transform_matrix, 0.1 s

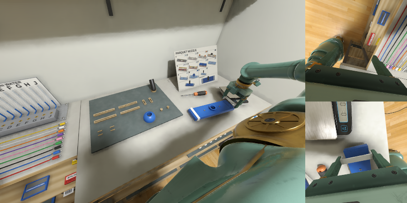R 233 -735 63, 0 0 -100, -94 33 0, 87. L 408 355 161, 1 0 -100, 99 -15 1, 100. Base. Head -37 44. Camera 154 -49 521, 57 -43 -70, -60 -80 0
right matrix: -0.333 -0.943 -0.003 0.233 -0.943 0.333 0.004 -0.735 -0.003 0.004 -1.000 0.063; gripper: 0.087
left matrix: 0.151 0.988 0.006 0.408 0.988 -0.151 -0.001 0.355 0.000 0.006 -1.000 0.161; gripper: 0.100
base: 0.000 0.000 0.000
head: -0.642 0.771

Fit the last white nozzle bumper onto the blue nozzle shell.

right matrix: -0.333 -0.943 -0.003 0.234 -0.943 0.333 0.004 -0.735 -0.002 0.004 -1.000 0.056; gripper: 0.077
left matrix: 0.151 0.988 0.006 0.409 0.989 -0.151 -0.001 0.355 0.000 0.006 -1.000 0.161
